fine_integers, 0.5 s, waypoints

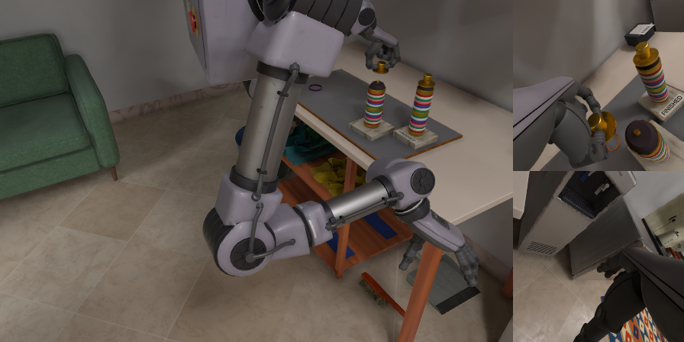R 299 -288 700, -8 -23 -97, 89 -46 3, 96, tips 15 -12 123, 26 105 124, 5 106 125, -16 106 122, -40 102 103. L 486 312 853, 1 0 -100, -100 -1 -1, 8, tips 14 -29 108, 22 -59 110, 5 -45 63, -12 -43 56, -28 -40 51. Base. Camera -166 -733 1363, 19 78 -59, 96 -26 -4
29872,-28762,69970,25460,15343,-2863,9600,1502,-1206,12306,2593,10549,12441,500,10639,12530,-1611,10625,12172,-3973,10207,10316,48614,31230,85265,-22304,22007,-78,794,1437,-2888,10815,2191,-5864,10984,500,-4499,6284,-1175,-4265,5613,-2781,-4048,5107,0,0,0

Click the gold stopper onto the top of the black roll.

29854,-28801,69978,25459,15347,-2852,9600,1499,-1201,12307,2592,10539,12445,500,10631,12533,-1610,10615,12175,-3972,10200,10320,45700,27162,84966,-22317,22114,-34,0,1605,-3604,10588,2099,-5170,10622,500,-4491,6338,-1158,-4234,5650,-2760,-4056,5100,-2,-15,-2
